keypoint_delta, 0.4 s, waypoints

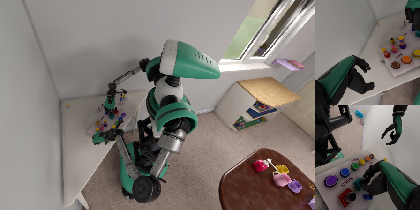R -165 945 769, 1 100 0, 5 0 -100, 15, tips 16 31 125, 24 61 125, 6 61 126, -10 40 66, -22 39 60. L -166 897 477, 0 100 0, 96 0 -27, 38, tips 15 -21 125, 24 -73 126, 6 -73 126, -10 -40 66, -21 -39 60. Base. Camera 1019, 16 70 70, 97 -23 0

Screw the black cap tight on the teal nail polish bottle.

R501500501501499485496499514t500510497i500497500m500495498r500501498l501501498 L500499500505500498497500501t500501500i500500500m500500500r500500500l500499499 B500500500
